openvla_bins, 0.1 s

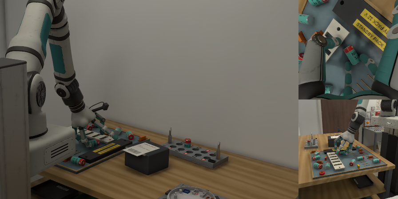R -219 152 1746, 34 79 51, -71 57 -42, 62, tips 0 -39 147, 112 -37 129, 23 31 147, -23 31 147, -110 -36 132. Base. Camera 644, 4 -97 -26

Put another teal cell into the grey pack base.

128 129 128 128 128 128 100 128 128 128 128 128 128 128 128 128 128 128 128 128 128 128 128 128 128
